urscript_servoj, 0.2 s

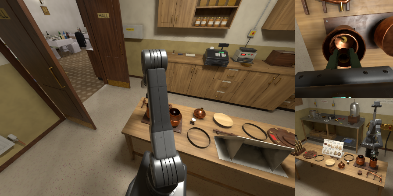R joints -28 48 80 0 52 28, 569 200 209, 0 0 -100, 1 -100 0, 26. Torso joints 529. Base. Camera -87 28 841, 73 25 -64, 32 -95 0
servoj([-0.4945, 0.8404, 1.3913, -0.0032, 0.9062, 0.4860])
rq_move(195)
set_torso([0.529])
set_base([0.000, 0.000, 0.0000])

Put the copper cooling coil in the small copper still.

servoj([-0.4946, 0.8405, 1.3935, -0.0025, 0.9024, 0.4860])
rq_move(143)
set_base([0.000, 0.000, 0.0001])
